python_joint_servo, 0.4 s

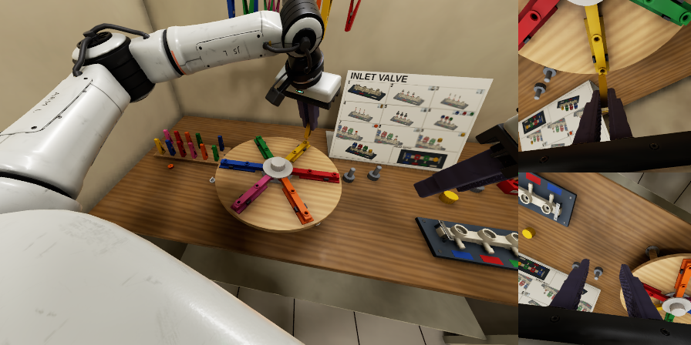R joints 135 43 -106 118 107 -77 37, 433 -138 234, 36 10 -93, -55 83 -12, 50. L joints 102 33 -87 92 -102 79 -131, 604 118 185, 49 -10 -86, 21 98 0, 11. Torso joints 324. Base. Head 28 46. Camera 141 38 444, 61 33 -72, 47 -88 0
right.servo_j([2.357, 0.758, -1.849, 2.062, 1.876, -1.351, 0.646])
right.gripper.move(0.050)
left.servo_j([1.787, 0.574, -1.521, 1.612, -1.778, 1.377, -2.289])
left.gripper.move(0.011)
torso.move(0.324)
base.move(0.000, 0.000, 0.000)
head.move(0.489, 0.801)

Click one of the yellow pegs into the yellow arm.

left.servo_j([1.766, 0.578, -1.531, 1.619, -1.798, 1.357, -2.283])
left.gripper.move(0.000)
